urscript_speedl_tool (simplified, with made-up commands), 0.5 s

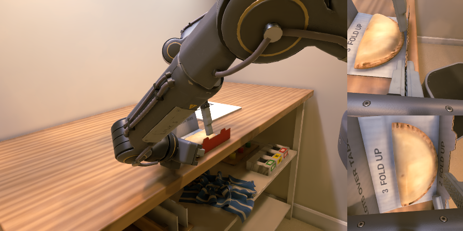R 41 256 663, 18 97 -16, 71 -24 -66, 110. L 49 278 571, 61 45 66, 74 0 -68, 1. Base. Camera 295, -1 30 95, 100 5 0

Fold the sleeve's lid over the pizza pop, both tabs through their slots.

right: speedl(in_tool([-0.001, 0.030, -0.014, 0.08, 0.01, 0.00]), a=5)
right: rq_move(0)
left: speedl(in_tool([0.000, 0.000, 0.000, 0.00, 0.00, 0.00]), a=5)
left: rq_move(254)
set_base([0.000, 0.000, 0.000])
